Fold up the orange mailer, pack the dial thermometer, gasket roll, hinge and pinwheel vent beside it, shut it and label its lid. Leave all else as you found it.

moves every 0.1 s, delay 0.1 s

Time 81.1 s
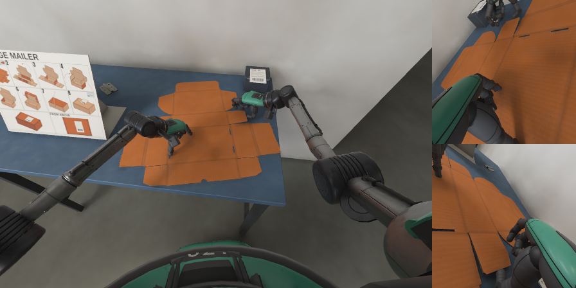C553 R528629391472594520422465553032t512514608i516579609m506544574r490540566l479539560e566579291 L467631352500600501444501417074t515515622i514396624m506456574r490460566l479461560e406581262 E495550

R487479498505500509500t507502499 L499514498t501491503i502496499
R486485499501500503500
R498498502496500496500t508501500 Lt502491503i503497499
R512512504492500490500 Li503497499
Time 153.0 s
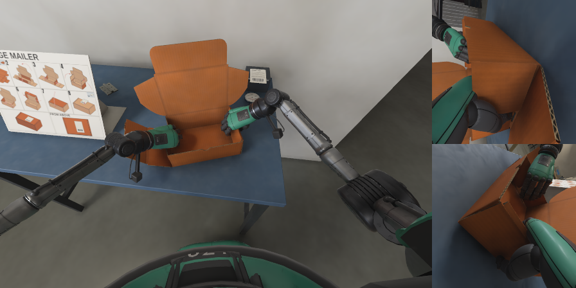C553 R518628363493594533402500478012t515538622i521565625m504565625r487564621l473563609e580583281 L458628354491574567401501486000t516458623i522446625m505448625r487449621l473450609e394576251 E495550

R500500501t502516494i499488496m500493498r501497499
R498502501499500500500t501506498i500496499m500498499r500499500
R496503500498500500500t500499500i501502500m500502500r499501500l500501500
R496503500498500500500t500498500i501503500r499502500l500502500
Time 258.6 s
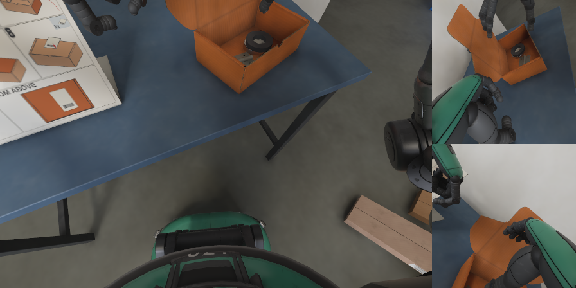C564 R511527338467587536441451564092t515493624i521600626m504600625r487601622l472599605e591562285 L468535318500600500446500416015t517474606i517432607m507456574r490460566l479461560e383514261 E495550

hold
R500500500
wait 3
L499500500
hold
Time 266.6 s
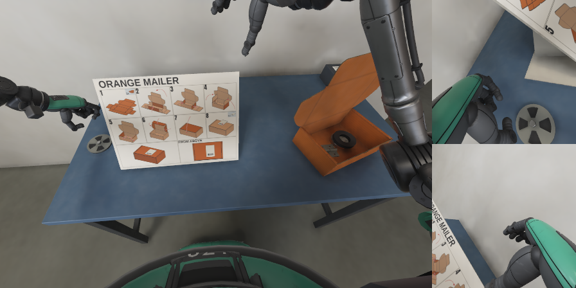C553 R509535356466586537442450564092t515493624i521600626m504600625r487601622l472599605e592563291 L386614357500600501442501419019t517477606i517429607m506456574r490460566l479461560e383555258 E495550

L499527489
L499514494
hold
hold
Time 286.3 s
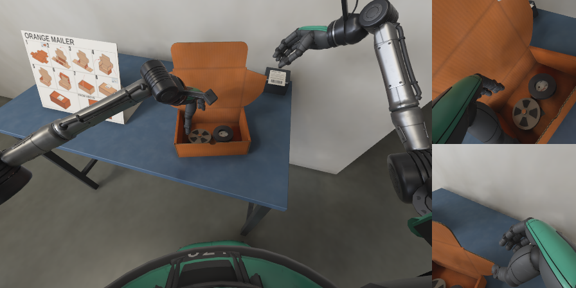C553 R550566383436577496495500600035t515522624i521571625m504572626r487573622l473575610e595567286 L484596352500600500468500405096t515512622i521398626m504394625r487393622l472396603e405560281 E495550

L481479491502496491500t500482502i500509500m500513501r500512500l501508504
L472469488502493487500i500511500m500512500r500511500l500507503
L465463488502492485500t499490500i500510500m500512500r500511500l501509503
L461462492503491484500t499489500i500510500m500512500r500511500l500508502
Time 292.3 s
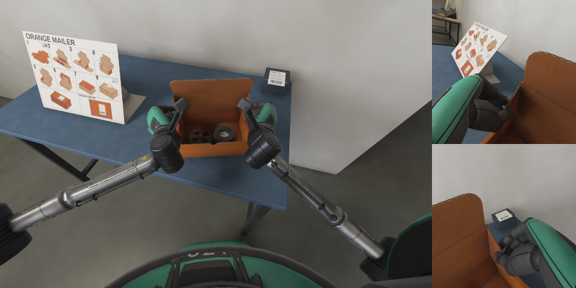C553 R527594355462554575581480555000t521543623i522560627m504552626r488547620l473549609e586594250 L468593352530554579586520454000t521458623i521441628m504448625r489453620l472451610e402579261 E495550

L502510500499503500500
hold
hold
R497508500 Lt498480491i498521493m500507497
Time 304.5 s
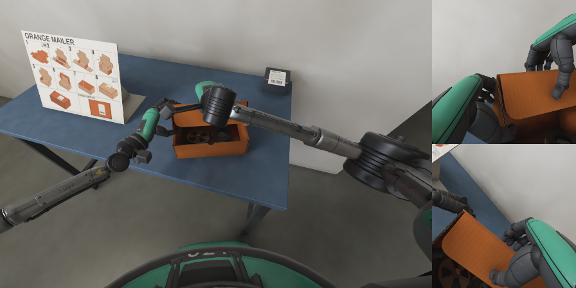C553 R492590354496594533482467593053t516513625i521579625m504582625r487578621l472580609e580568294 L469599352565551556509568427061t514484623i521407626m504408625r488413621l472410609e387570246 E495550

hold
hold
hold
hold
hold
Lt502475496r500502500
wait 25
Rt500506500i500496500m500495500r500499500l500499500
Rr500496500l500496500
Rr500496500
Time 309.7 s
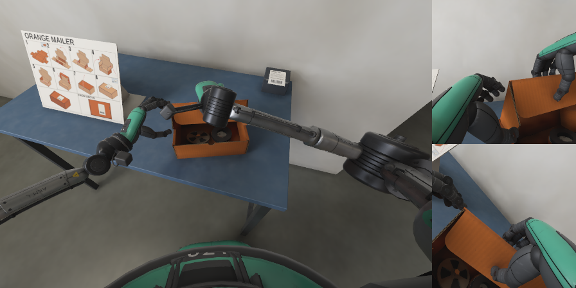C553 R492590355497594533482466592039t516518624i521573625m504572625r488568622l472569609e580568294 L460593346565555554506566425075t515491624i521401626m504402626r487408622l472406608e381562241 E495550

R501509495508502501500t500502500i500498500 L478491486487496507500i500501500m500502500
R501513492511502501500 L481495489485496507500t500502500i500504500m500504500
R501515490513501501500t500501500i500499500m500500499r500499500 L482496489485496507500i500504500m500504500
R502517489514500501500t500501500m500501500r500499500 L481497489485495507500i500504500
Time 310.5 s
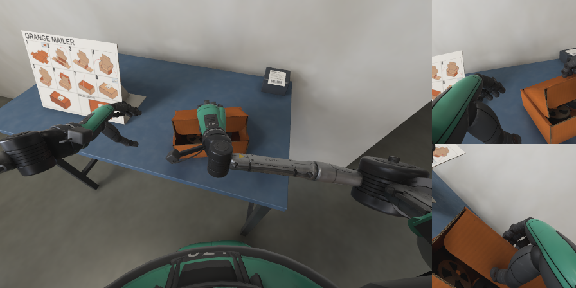C553 R492599349495578563485438577043t515516625i521575626m504574626r487571622l472570609e584576286 L441589334544583533507534406080t515501624i521406626m504405626r487406622l472405607e372534232 E495550

R501514490511500501500t500499500i500501500m500502500r500501500l500502500 L493499495493498504500
R501508493501500501500t500499500l500502500 L496499497
R501500497489500500500
R501495500483500499500r500499499
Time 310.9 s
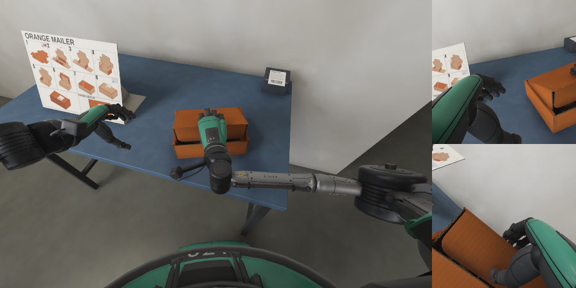C553 R493603346494574567486433572049t516514625i521578626m504577626r487573622l472572609e584578283 L438589332540588527508526404080t515501624i521406626m504405626r487406622l472405607e372531230 E495550

R501495500482500498500t499502500m500499499
R501495500483500498500t499507499i500497499m500498499l500502500e499491510
R501495501483500498500t500511499i500495499m500497499r500499500l500501500
R501496501482500499500
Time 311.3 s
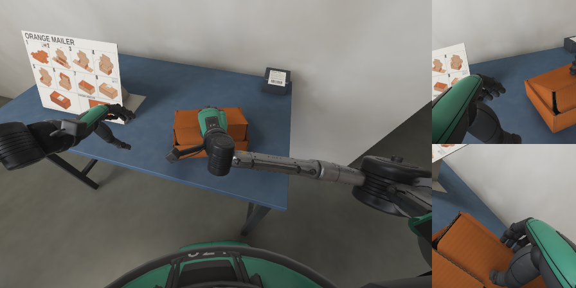C553 R493602345496589546484454587049t515514624i521578625m504578625r487573621l472573609e584576286 L438589332540588527508526404080t515501624i521406626m504405626r487406622l472405607e372531230 E495550

R501497500481500499500i499495499m500496499
R501500499482500498500t500505499m500495499r500499500
R500504499484500498500t500504500i500495500l500498500
R500508497486500499500t500504500i500496500
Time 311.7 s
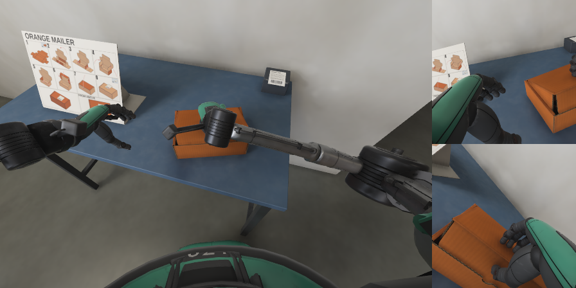C553 R493601344499598521483479596040t516521624i521575625m504577625r487572622l472574609e582573290 L438589332540588527508526404080t515501624i521406626m504405626r487406622l472405607e372531230 E495550

R500510495487500499500t500504500i500496500r500499500l500498500
R500512495489500499500t499502500m500496500l500498500
R500513495491500500500t499499500i500499500m500501501r500505500l500507500
R501512496493500500500t499493500i500502500m500503501
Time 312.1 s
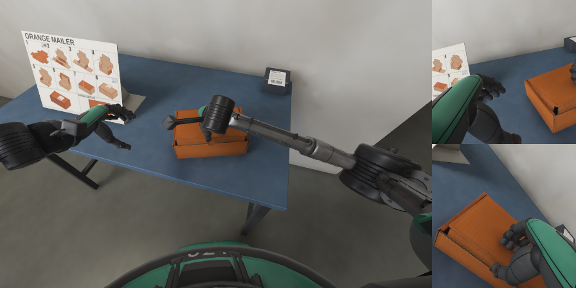C553 R493606342500600504483496599034t515524624i521574625m504572625r487571622l473571609e579573291 L438589332540588527508526404080t515501624i521406626m504405626r487406622l472405607e372531230 E495550

R501510496494500499500i500503500m500504500e500499501
R501507497i500503500m500503500
R500506498
R500505498
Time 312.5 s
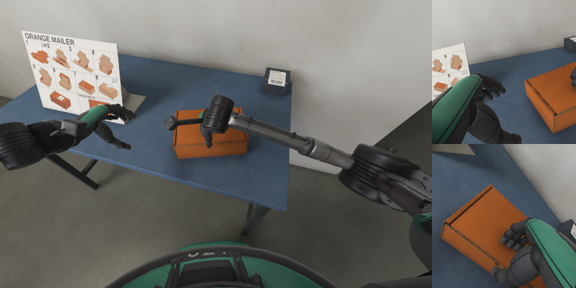C553 R494609340500600497483503599044t515518624i521577625m504577625r487577622l473579609e579573291 L438589332540588527508526404080t515501624i521406626m504405626r487406622l472405607e372531230 E495550

R501501498
R501489498501500500500i501498500m500499500
R504476498502499500500
R515469498502495501500t501504500i500499500
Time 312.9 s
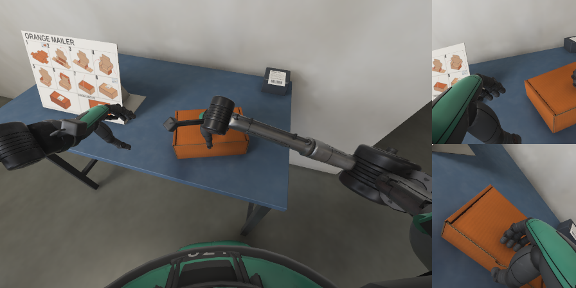C553 R494607339500600498483502599044t515517624i521577625m504577625r487577622l473579609e579574291 L438589332540588527508526404080t515501624i521406626m504405626r487406622l472405607e372531230 E495550

R528470497502491501500t500501500
R539476496501488500500
R544482496500486500500
R544485496500485500500e548474477
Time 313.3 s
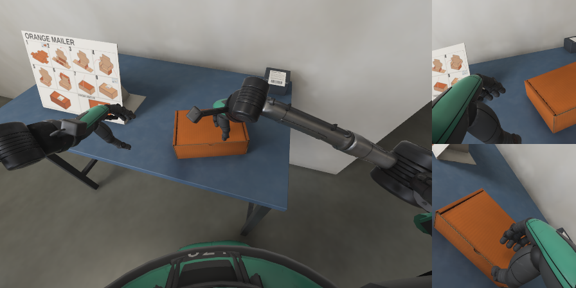C553 R507596338500600500469500595042t515519624i521576625m504576625r487577622l473579609e591568288 L438589332540588527508526404080t515501624i521406626m504405626r487406622l472405607e372531230 E495550

R540486496500486500500
R532489497500490500500
R523492498500493500500
R511496500
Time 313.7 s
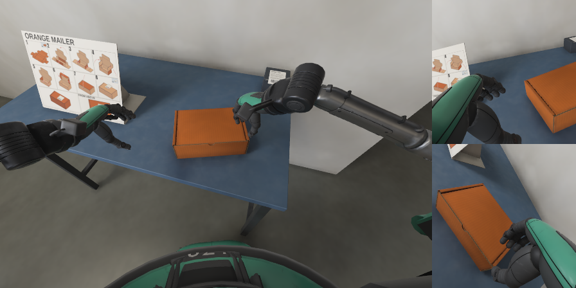C553 R523590336500600501452499588043t515519624i521576625m504576625r487577622l473579609e609557278 L438589332540588527508526404080t515501624i521406626m504405626r487406622l472405607e372531230 E495550

R503499501499499500500
R500500500
hold
B501501500
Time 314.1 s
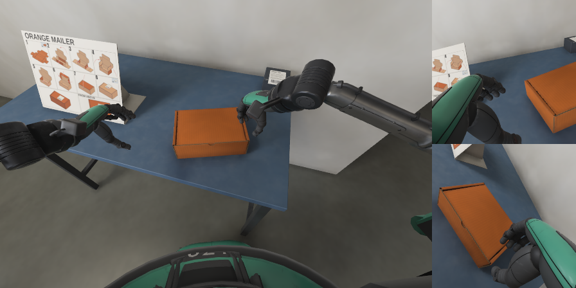C553 R525590336500600500450500587043t515519624i521576625m504576625r487577622l473579609e612555276 L438589332540588527508526404080t515501624i521406626m504405626r487406622l472405607e372531230 E495550

B505508497
B513521492
R497501502500500499500 B522533487
B526539485
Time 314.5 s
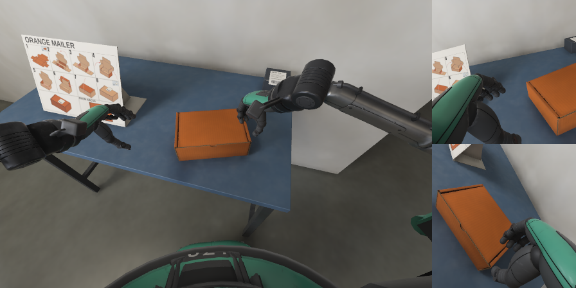C553 R524589337499600500451499587043t515519624i521576625m504576625r487577622l473579609e611555277 L438588332539588527508527404080t515501624i521406626m504405626r487406622l472405607e371531229 E495550

B524537486
B517527490
B508512495
hold
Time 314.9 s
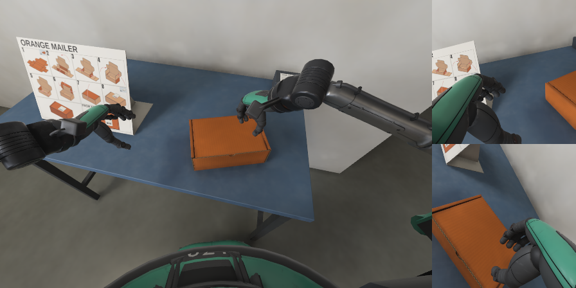C553 R525590336501600499450501587043t515519624i521576625m504576625r487577622l473579609e615555274 L439590331541587526508525404080t515501624i521406626m504405626r487406622l472405607e375531228 E495550

hold
hold
hold
hold
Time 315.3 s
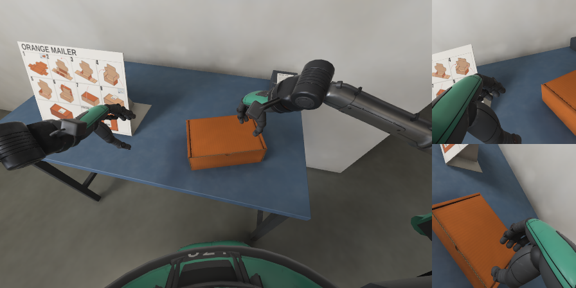C553 R524590336500600500450500587043t515519624i521576625m504576625r487577622l473579609e611555277 L438589332540588527508526404080t515501624i521406626m504405626r487406622l472405607e370531230 E495550

hold
hold
hold
hold
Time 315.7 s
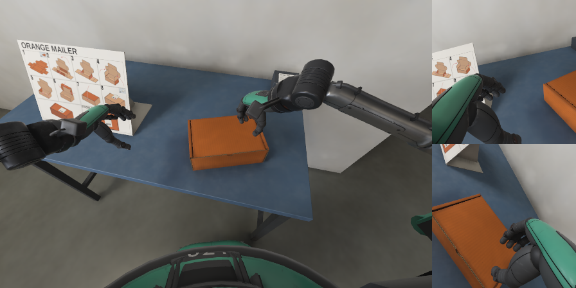C553 R525590336500600500450500587043t515519624i521576625m504576625r487577622l473579609e612555276 L438589332540588527508526404080t515501624i521406626m504405626r487406622l472405607e372531230 E495550

R507502510503503500500t500501500i500498500m500498500r500498500l500498500
R515504521506506501500t500502500i500499500m500499500r500497500l500496500
R523506530509509502500t501512498i500494499m500497499r500497500
R529507536512511502500t500500501i500501500m501500500l500498500
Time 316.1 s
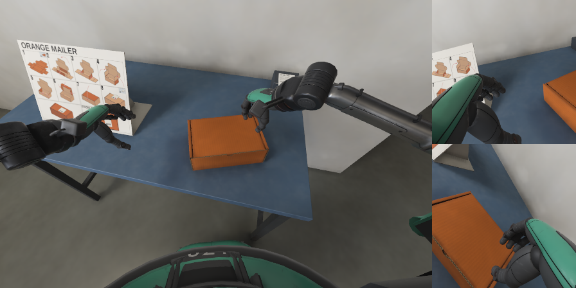C553 R529591342499600506456494590040t515520624i521575625m504575625r487574622l473576609e613555274 L438589332540588527508526404080t515501624i521406626m504405626r487406622l472405607e372531230 E495550

R531508539513512502500t501509499i500495500m500497500
R531508539513512502500t500496501i500500501m500499501
R530508539513512502500t500505499i500497500m500499500
R530509540513512501500t499495500i500501500
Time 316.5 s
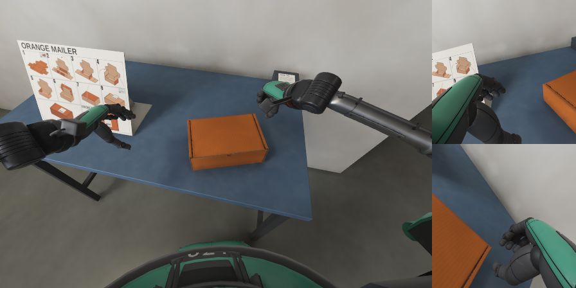C553 R542594360499597524472476593032t516525624i521572625m504573625r487573622l473575609e615555270 L438589332540588527508526404080t515501624i521406626m504405626r487406622l472405607e372531230 E495550

R530509540513512501500t500496500
R530508540513512502500
R530509540513512502500
R530509540513512502500e487516506
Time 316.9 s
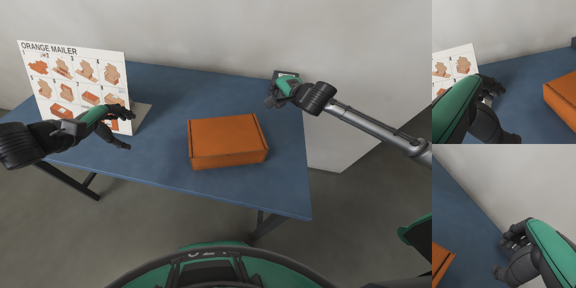C553 R556598378503591542490459591036t515521624i521572625m504573625r487573622l473575609e613560270 L438589332540588527508526404080t515501624i521406626m504405626r487406622l472405607e372531230 E495550

R529509540513512502500
R529507540513512502500
R528508539513512502500
R527508537512512501500
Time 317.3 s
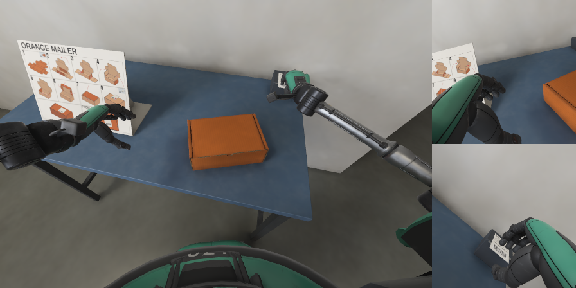C553 R569601396509582556506443582036t515521624i521572625m504573625r487573622l473575609e606568273 L438589332540588527508526404080t515501624i521406626m504405626r487406622l472405607e372531230 E495550

R521507529510509501500
R514504520507506501500
R507502510
R502500503502502500500
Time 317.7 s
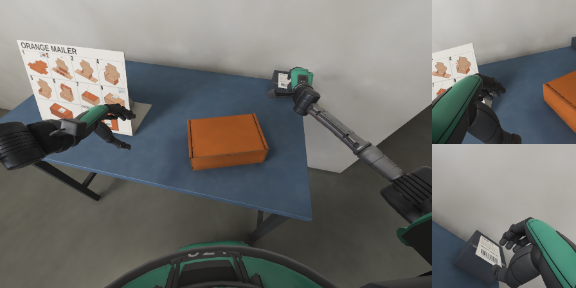C553 R577604407514575565516434573036t515521624i521572625m504573625r487573622l473575609e596575278 L438589332540588527508526404080t515501624i521406626m504405626r487406622l472405607e372531229 E495550

R500499500501501500500
hold
hold
R501511504
R503522507e488504506
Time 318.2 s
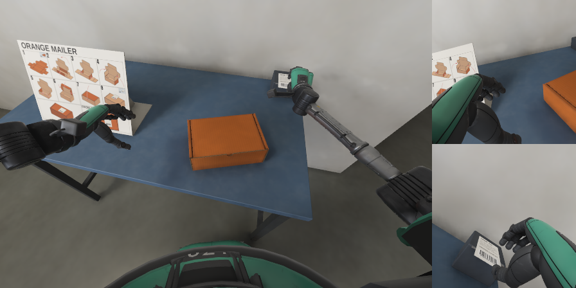C553 R577604408515574565517433572036t515521624i521572625m504573625r487573622l473575609e595575278 L438589332540588527508526404080t515501624i521406626m504405626r487406622l472405607e372531230 E495550

R503524510e486503509
R503518512
R503511514
R504505514t500501500i500498500m500498500r500497500l500497500
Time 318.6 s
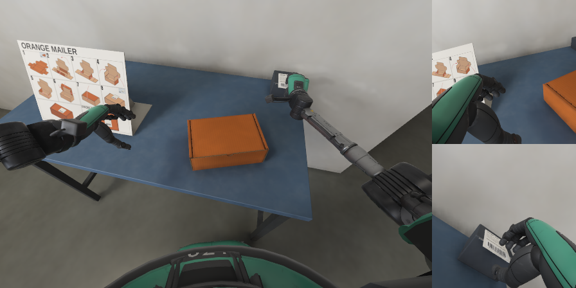C553 R578613412515574565517433573036t515521624i521572625m504573625r487573622l473575609e589577282 L438589332540588527508526404080t515501624i521406626m504405626r487406622l472405607e372531230 E495550

R504502514t500504500i500496500m500496500r500495500l500495500
R503501513i500496500r500495500l500495500
R502500508i500496500m500496500r500495500l500495500
R501499503t500503500i500496500m500496500r500495500l500495500
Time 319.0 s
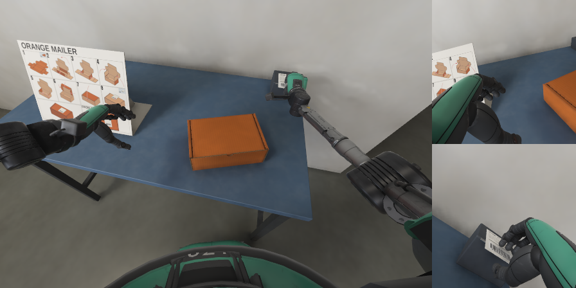C553 R580615418515574565517433572030t515524624i521569625m504570625r487569622l473571609e583575287 L438589332540588527508526404080t515501624i521406626m504405626r487406622l472405607e372531230 E495550

Ri500496500m500496500r500495500l500495500
Rt500503500i500496500m500496500r500495500l500495500
Rt499503500i500496500m500496500r500495500l500495500
Ri500496500m500496500r500495500l500495500
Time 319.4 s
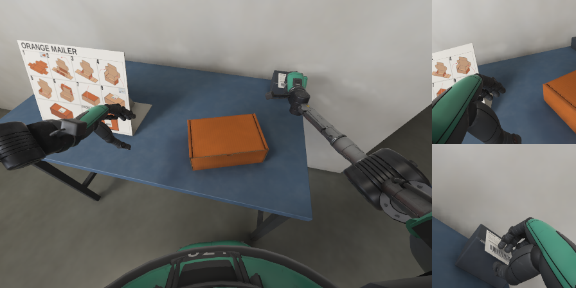C553 R580615419515574565517433572023t516527624i521564625m504565625r487563622l473565609e582575288 L438589332540588527508526404080t515501624i521406626m504405626r487406622l472405607e372531230 E495550

Rt500503500i500496500m500496500r500495500l500495500
Rt500503500i500495500m500496500r500495500l500495500
Rt500504500i500495500m500496500r500495500l500495500
R500500500t500504500i500495500m500496500r500494500l500495500
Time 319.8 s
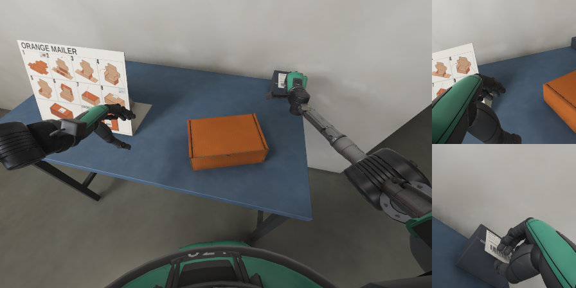C553 R580615419515574565517433572015t515530624i521559625m504560625r487557622l473558609e582575288 L438589332540588527508526404080t515501624i521406626m504405626r487406622l472405607e372531230 E495550

Rt500504500i500495500m500496500l500496500
Rt500503499i500498499m499500500r500499500l500499500
Rt501507498i500497498m500499499r500499499
hold
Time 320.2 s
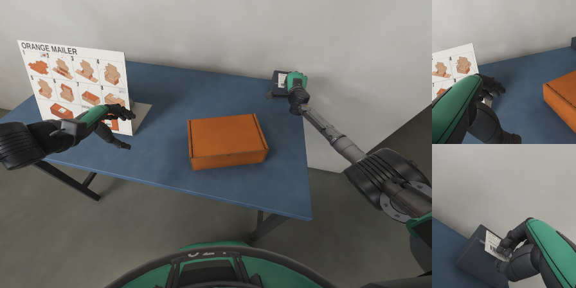C553 R580614419515574565517433572010t515532624i521555626m504557625r487553622l473554609e582575288 L438589332540588527508526404080t515501624i521406626m504405626r487406622l472405607e372531230 E495550

Rt501508498i500495499m500497499r501498499l500498500
R501498502t501507499
R501494504
R502490506
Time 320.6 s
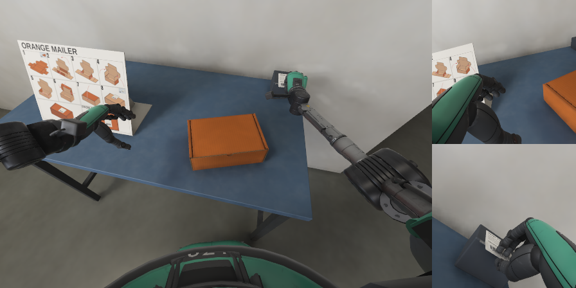C553 R580614419515574565517433572006t515534624i521554625m504556625r488553622l473553609e582575288 L438589332540588527508526404080t515501624i521406626m504405626r487406622l472405607e372531230 E495550

R502488509t501508498i499496499
R503485511503501499500t501507498i499497499m500499500
R503482511507500498500t501506498i499496498m500498500l500499500
R503478511510500498500t501507498i500495498
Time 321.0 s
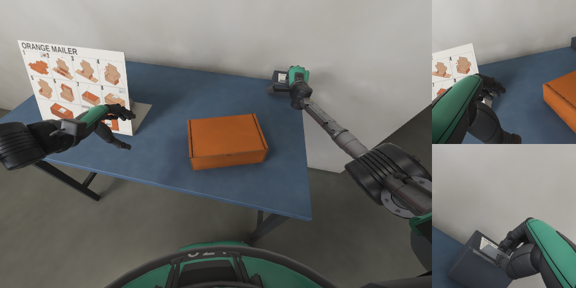C553 R581609422516573566517432571000t515539623i521551625m504554624r488551621l473552609e582573290 L438589332540588527508526404080t515501624i521406626m504405626r487406622l472405607e372531230 E495550

R503476511511500498500t501507498i500493498m500498500
R503476512512500497500t501507498i500492497m501497499
R503476512512500497500t501509497i499492497m501496498r500499500l500499500
R502477511510500498500t501511496i499492497
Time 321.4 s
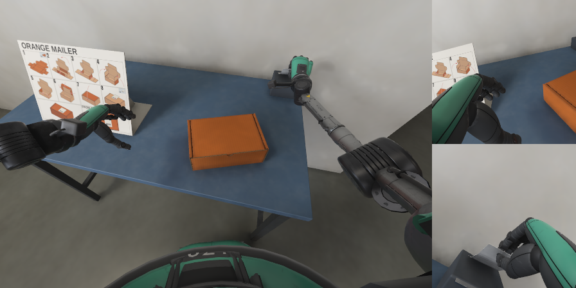C553 R582599427518561577514421560000t515540623i521551625m504554625r488551621l473551609e578571293 L438589332540588527508526404080t515501624i521406626m504405626r487406622l472405607e372531230 E495550

R501477508509500498500t501512496i499492497m500496498
R500477503506500499500t501513495i499490496r500499499
R500478499t502514494m500495498l500499500
R500486498t502515494i499488495r500499499
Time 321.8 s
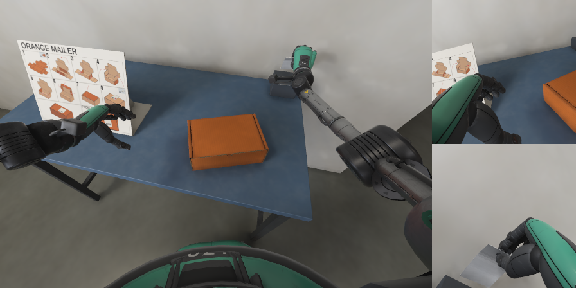C553 R583588431520550584511414549000t515541623i521551625m504553624r488550621l473550609e577567296 L438589332540588527508526404080t515501624i521406626m504405626r487406622l472405607e372531230 E495550

hold
Rt502515494
hold
hold
